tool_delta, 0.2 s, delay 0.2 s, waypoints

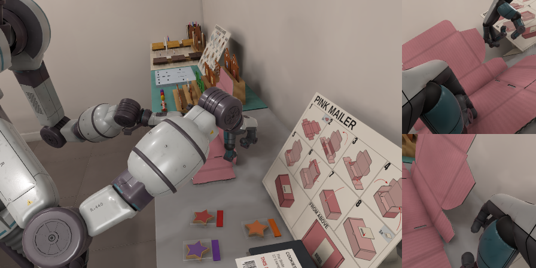R 77 495 842, -3 99 15, 68 -9 73, 26, tips 24 26 133, 25 91 135, 8 55 93. L -89 550 1039, 56 83 -4, -83 56 5, 0, tips 29 -54 100, 28 -49 149, 9 -54 93. Base. Camera 571, -4 45 89, 100 9 0

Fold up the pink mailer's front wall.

R606438528497488545501t500500500i500501500 L473468503484524538500t500499500i499490504 B500500501
